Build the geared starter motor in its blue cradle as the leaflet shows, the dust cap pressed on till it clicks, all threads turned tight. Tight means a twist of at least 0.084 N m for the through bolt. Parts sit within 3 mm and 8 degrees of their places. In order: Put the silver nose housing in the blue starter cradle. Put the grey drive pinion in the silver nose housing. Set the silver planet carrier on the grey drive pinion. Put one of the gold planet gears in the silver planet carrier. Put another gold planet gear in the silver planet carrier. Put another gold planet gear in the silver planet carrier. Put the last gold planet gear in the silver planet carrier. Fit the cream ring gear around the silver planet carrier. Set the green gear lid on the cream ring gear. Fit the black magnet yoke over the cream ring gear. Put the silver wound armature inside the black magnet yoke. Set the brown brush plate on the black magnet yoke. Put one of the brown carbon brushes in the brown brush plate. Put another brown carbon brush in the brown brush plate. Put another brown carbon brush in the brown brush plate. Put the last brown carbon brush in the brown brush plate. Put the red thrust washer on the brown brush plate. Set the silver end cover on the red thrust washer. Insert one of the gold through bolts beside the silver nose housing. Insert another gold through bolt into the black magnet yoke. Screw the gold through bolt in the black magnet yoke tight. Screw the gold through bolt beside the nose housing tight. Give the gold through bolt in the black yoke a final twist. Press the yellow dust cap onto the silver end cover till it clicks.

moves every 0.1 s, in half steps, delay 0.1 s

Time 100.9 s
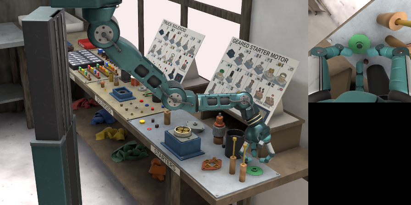C523 R596727628500600499417500556034t500474636i522513636m478513636e517660630

R500526492
R500534494
R500538498
R500532500
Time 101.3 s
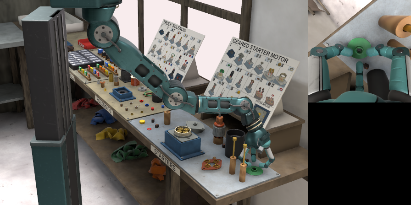C523 R596733627500600500417500556034t500474636i522513636m478513636e518659629

R500522500
R500510500
hold
hold
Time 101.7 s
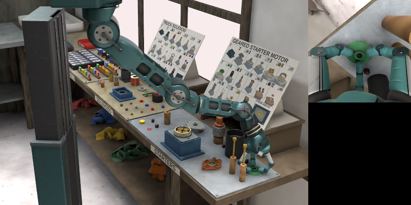C523 R596737627500600500417500556034t500474636i522513636m478513636e520657630

Rt500503500i498499500m502499500
Rt500505500i496498500m504498500
Ri496498500m504498500
Rt500504500i496498500m504498500
Rt500503500i496498500m504498500
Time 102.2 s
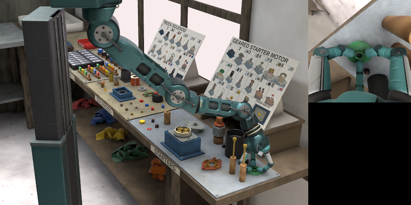C523 R596737627500600500417500556026t500479636i518511636m482511636e520657630

Rt500503500i496498500m504498500
Rt500504500i496498500m504498500
Rt500501500i496498500m502499500
Rt500500499i498499498m502499498
